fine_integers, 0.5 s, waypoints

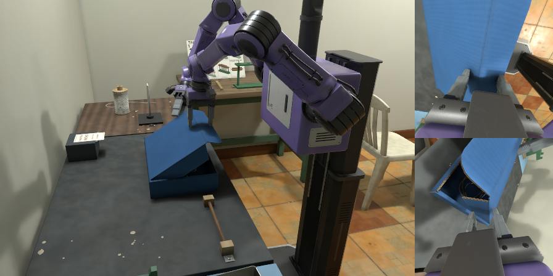R 435 -292 144, 37 66 -66, 38 54 75, 39. L 373 -114 183, 4 0 -100, -100 -2 -4, 64. Base. Camera 560 968 626, -18 -89 -42, -98 19 0
43527,-29167,14386,7792,25936,12004,3858,37277,-11441,18254,-22213,21761,-412,6401,0,0,0

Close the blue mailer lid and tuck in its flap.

44161,-33655,15937,7411,26317,11267,3856,36779,-11443,17140,-22075,21816,-509,6405,-1,-1,-1
